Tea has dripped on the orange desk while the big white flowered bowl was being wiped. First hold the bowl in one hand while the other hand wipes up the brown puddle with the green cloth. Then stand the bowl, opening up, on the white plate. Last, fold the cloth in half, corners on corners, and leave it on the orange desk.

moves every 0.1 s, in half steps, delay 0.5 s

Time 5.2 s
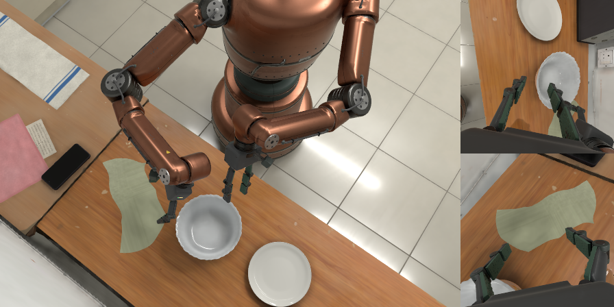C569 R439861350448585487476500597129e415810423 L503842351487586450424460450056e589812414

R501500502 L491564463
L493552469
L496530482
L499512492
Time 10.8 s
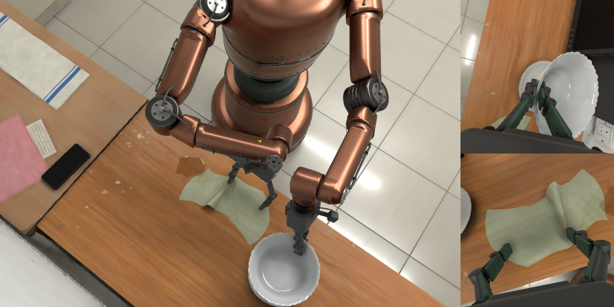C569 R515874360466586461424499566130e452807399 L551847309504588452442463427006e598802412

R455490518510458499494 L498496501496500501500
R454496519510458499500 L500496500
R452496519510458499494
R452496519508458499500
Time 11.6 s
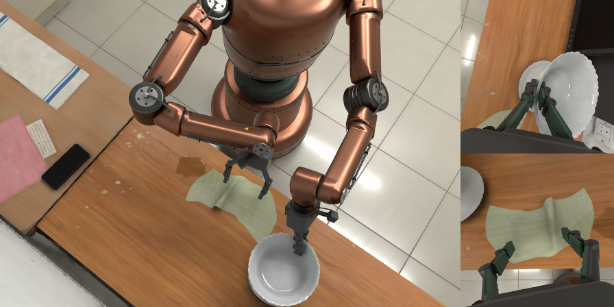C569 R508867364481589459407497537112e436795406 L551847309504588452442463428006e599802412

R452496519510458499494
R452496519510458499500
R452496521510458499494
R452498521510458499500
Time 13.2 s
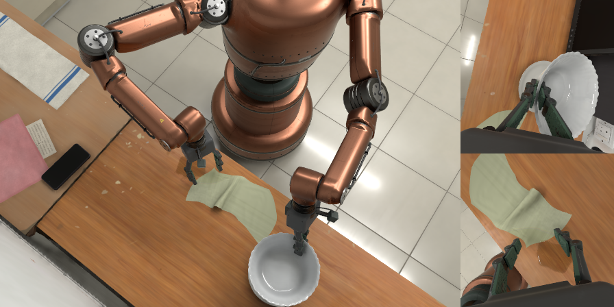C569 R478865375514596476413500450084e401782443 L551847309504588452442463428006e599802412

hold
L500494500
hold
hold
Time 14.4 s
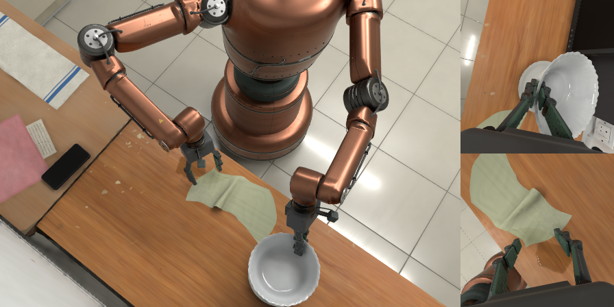C569 R478866374515596477416500446084e401782442 L551847309504588452442463428006e599801412

R499520492498490501500
R499514498
R498508505500500500500
R489506523500510500500
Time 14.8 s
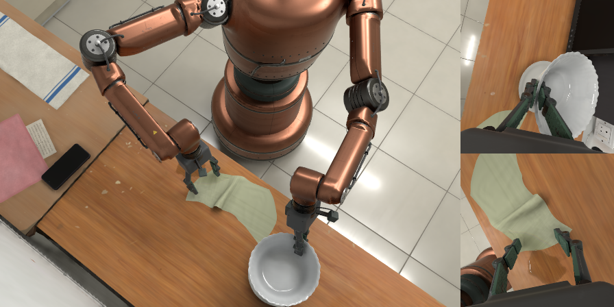C569 R477869368519596481428500430084e403785439 L551847309504588452442463428006e599802412

R475506543500520500500
R460506565500528500500
R450506575502530499500
R443506578503526501500
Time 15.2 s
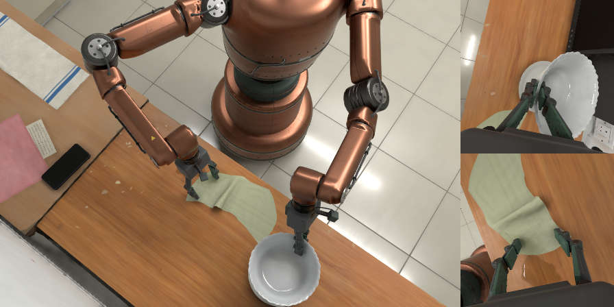C569 R477871367520596481431500427085e403786438 L551847309504588452442463428006e599802412

R440506577503524501500
R435506574503520501500
R431506574503518501500
R428506571503514501500
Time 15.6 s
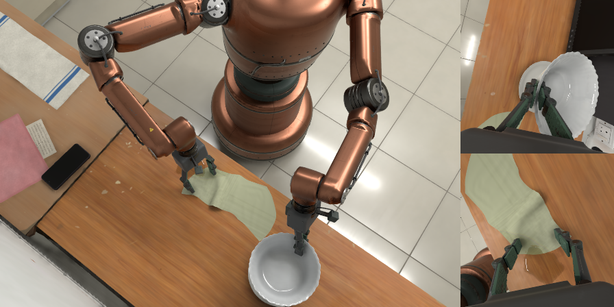C569 R472871375518596477422500437085e399782447 L551847309504588452442463428006e599802412

R427506569503512501500
R426506565503508501500
R422506562
R418506555503498501500
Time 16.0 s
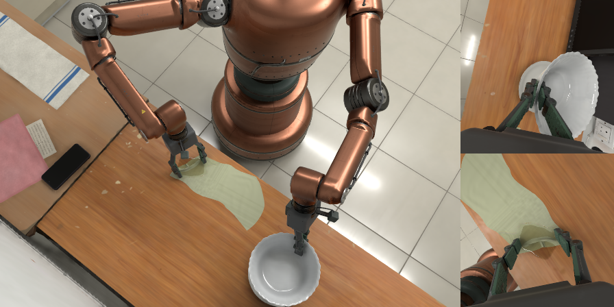C569 R461871387515596475415500447085e396773460 L551847309504588452442463428006e599802412

R415506547503492501500e509460567
R410506534501486502500e509472554
R407506520501480502500e504484545
R404506505501474502500
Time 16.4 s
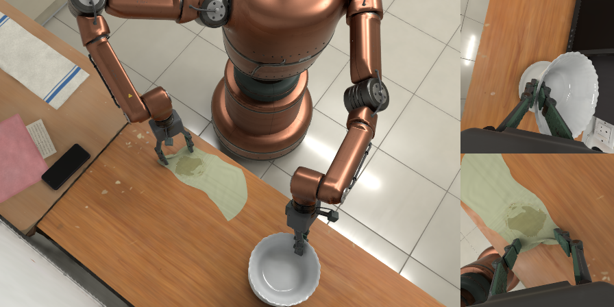C569 R449871397514596475412500452085e396763474 L551847309504588452442463428006e599802412

R404506492501468502500
R406506481499464503500
R410506473499464503500
R412506468499464503500
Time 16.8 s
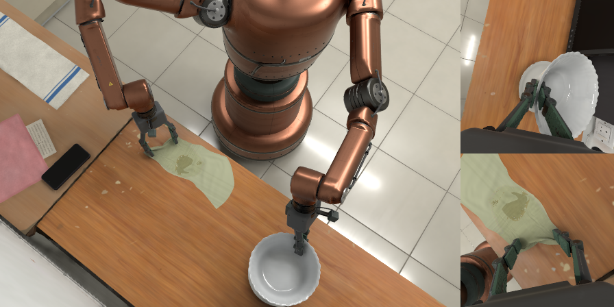C569 R435871403516596477416501446085e398757484 L551847309504588452442463428006e599802412

R414506463499464503500
R416506456499462503500
R419506452499462503500
R422506447497462503500
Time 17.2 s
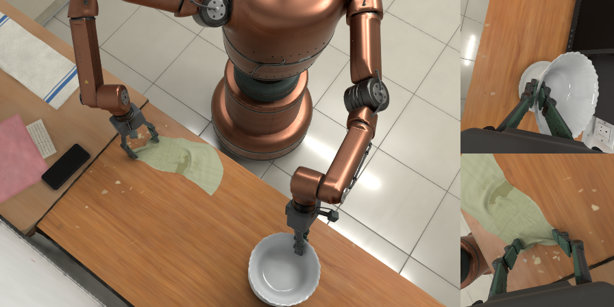C569 R419871400520596481428501430085e397759485 L551847309504588452442463428006e599802412

R427504443497464503500
R436504446497468503500
R447502453497474503500
R470482470497482503500
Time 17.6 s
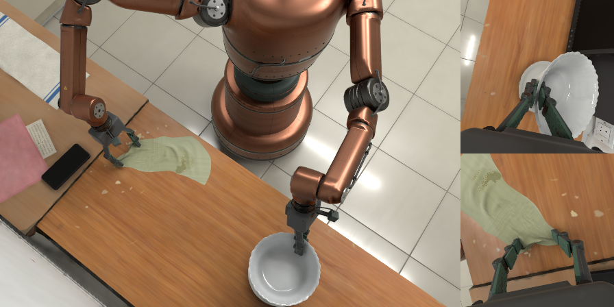C569 R405871393525596486446502416084e395764478 L551847309504588452442463428006e599802412

R497460486497488503497
R546454498499484503500 L498494501
R592464507499474503500
R624484509501464502500
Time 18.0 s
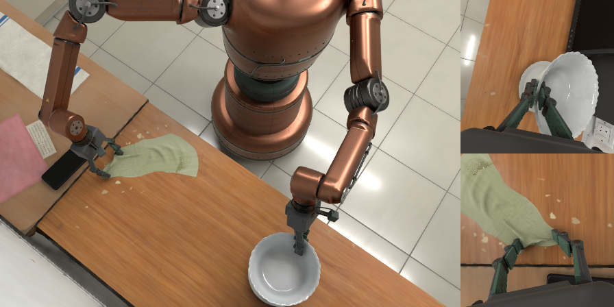C569 R394871384527596491463501407084e394771468 L551847309504588452442463428006e599802412

R633496510500460500500
R635500509500460500500
R636500511499460498500
R636498511500460500497
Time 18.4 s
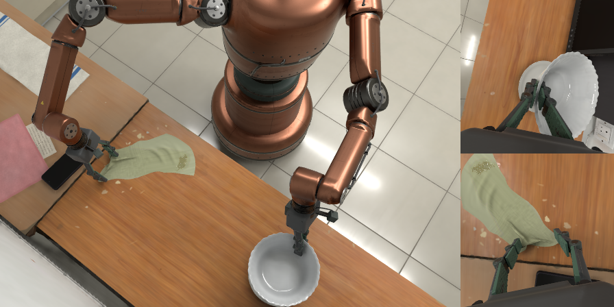C569 R399865382527596493474500404083e395770468 L551847309504588452442463428006e598801412

R636500511502460499500
R635500509502460499500
R629500509501462497500e514516444
R609498508499468498500
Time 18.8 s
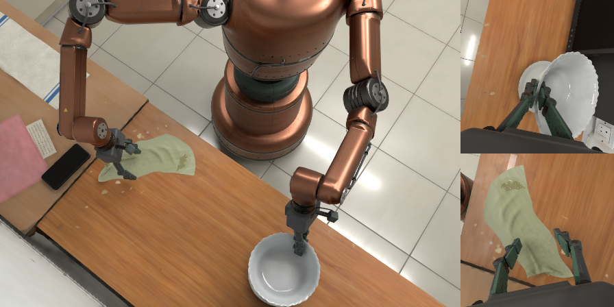C569 R422865384527596499497499400083e395770466 L551847309504588452442463427006e599801412

R583498506499476498500
R548498504500486500500
hold
R505498502
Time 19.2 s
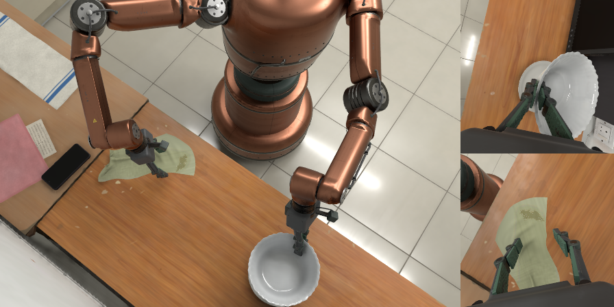C569 R446865385526596506521500402080e397774458 L551847309504588452442463428006e599801412

hold
hold
R504506518500494500500
R508514535500488500500
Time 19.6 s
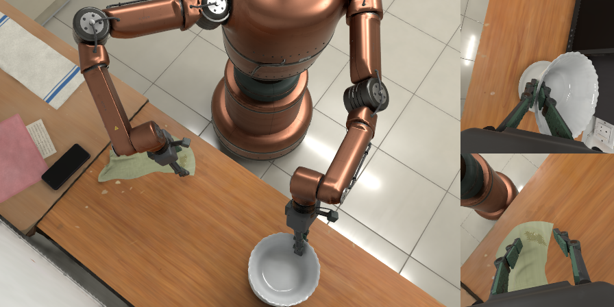C569 R457865386526596509532500405080e398775452 L551847309504588452442463428006e599802412

R513522548500484500500
R514524550500484500500
R509526537500488500500
R506524521
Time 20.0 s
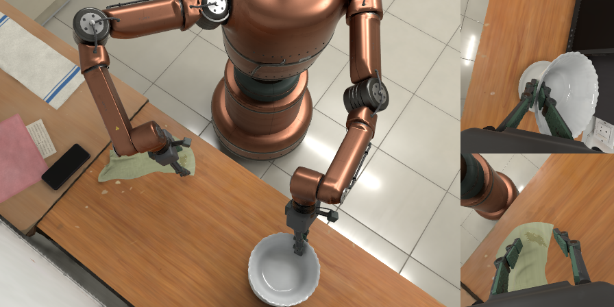C569 R457865387526596509533500406080e398775452 L551847309504588452442463428006e599802412

R503516508
R503508501
R509508490502508499500
R517506475502518499500
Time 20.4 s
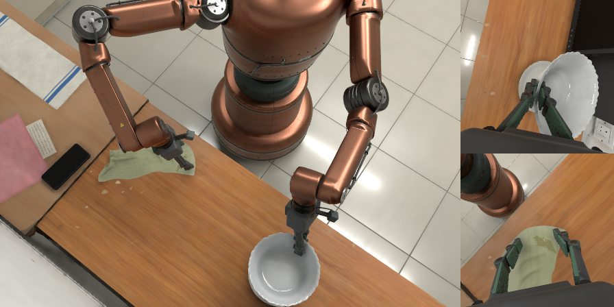C569 R459870394525596511541500409080e397775455 L551847309504588452442463428006e599801412

R527506456499528498500
R533506444497532499500
R536506434497536499500
R534506428497538499500
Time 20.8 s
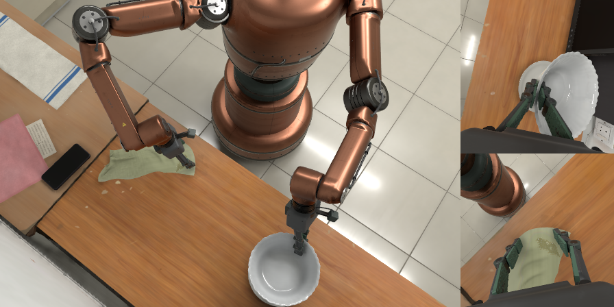C569 R459871395525596511542500409080e398775454 L551847309504588452442463428006e599802412

R531506425497540499500
R529506426497538499500
R531506427497536499500e522514456
R534506430496532499500e524512455
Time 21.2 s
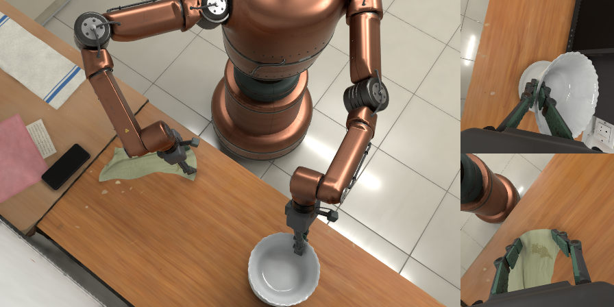C569 R464871386526596508525501403080e399778448 L551847309504588452442463428006e599802412

R542506434496528499500e529510449
R549506440496522499500
R557506446496518499500
R561506451496512501500
